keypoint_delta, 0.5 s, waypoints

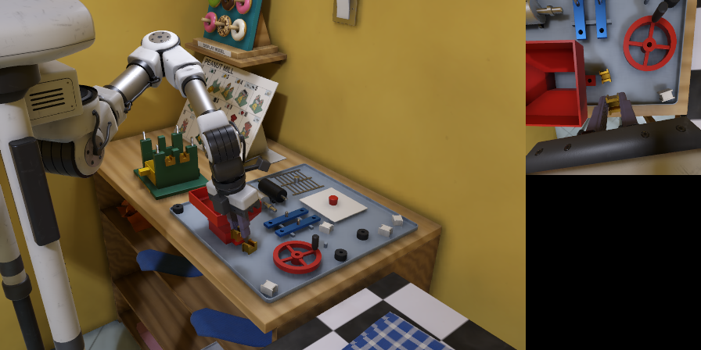R -47 602 914, 14 98 15, 73 0 -68, 21. Base. Camera 693, 0 46 89, 100 -1 0

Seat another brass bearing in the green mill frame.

R480383585523501481488501505 B500500500
